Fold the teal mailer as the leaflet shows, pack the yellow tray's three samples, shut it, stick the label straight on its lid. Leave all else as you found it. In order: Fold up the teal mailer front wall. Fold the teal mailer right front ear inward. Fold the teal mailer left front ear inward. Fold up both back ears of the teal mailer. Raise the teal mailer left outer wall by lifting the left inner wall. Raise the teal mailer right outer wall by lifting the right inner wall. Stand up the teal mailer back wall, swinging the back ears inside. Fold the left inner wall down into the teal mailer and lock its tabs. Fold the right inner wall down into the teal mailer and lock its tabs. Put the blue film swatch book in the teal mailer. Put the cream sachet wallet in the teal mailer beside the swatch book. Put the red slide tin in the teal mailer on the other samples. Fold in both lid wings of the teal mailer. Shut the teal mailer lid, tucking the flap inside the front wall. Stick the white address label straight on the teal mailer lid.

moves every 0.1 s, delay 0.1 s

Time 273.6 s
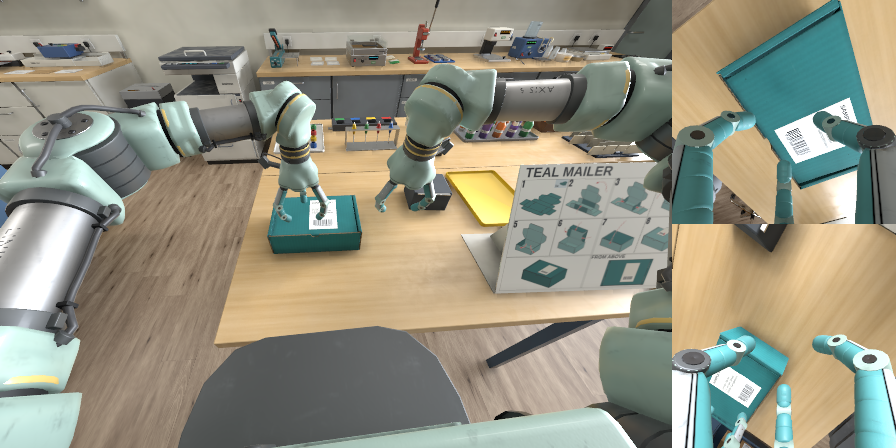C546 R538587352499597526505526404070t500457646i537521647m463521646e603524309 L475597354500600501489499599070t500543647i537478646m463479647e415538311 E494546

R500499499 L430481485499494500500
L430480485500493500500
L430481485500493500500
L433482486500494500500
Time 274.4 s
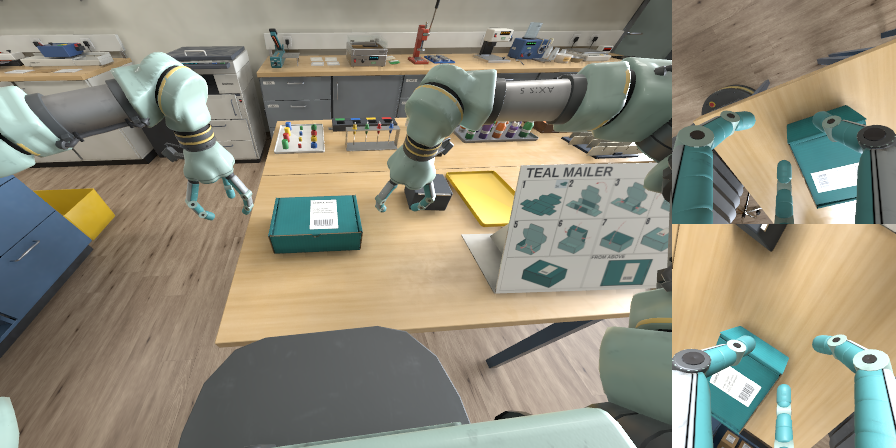C546 R538587352499597526505526404070t500457646i537521647m463521646e604524309 L438587347501600501478500598070t500543646i537478646m463479647e390533295 E494546

hold
hold
hold
hold
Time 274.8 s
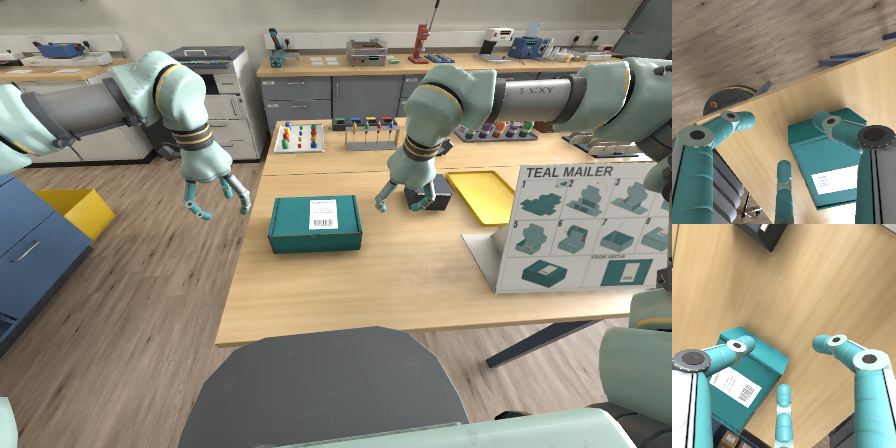C546 R538587352499597526505526404070t500457646i537521647m463521646e603524309 L438587347500600500477500597070t500543646i537478646m463479647e390532295 E494546

hold
hold
hold
hold
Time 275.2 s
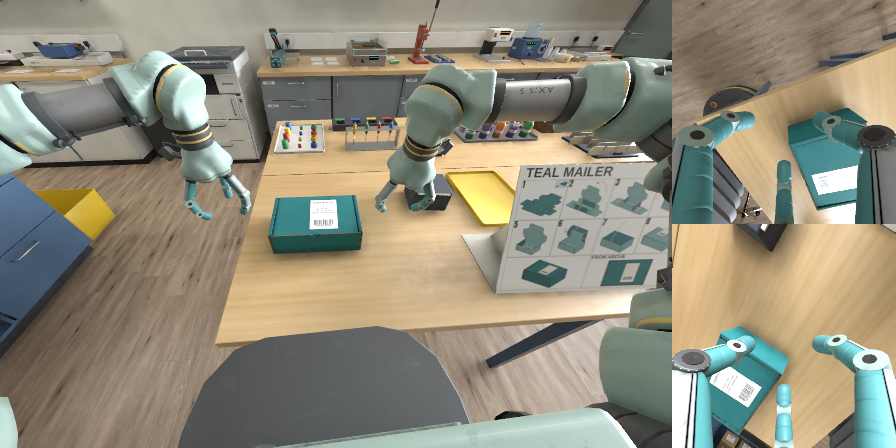C546 R538587352499597526505526404070t500457646i537521647m463521646e603524309 L438587347500600500477500597070t500543646i537478646m463479647e390532295 E494546

hold
hold
hold
hold
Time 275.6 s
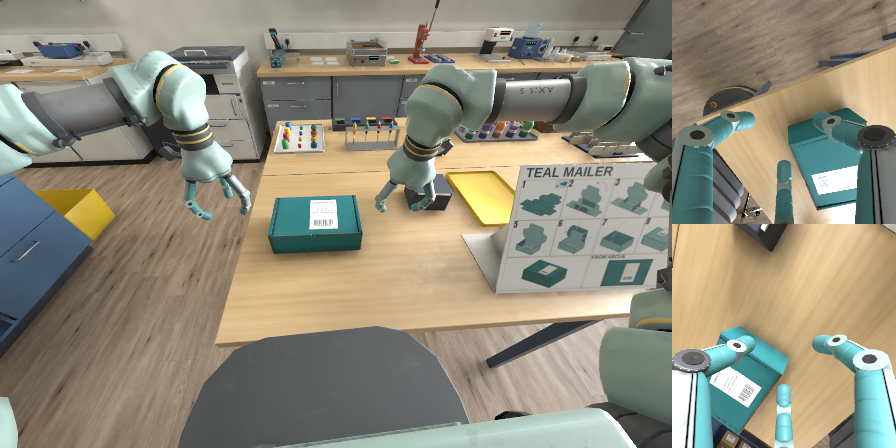C546 R538587352499597526505526404070t500457646i537521647m463521646e603524309 L438587347500600500477500597070t500543646i537478646m463479647e390532295 E494546

done
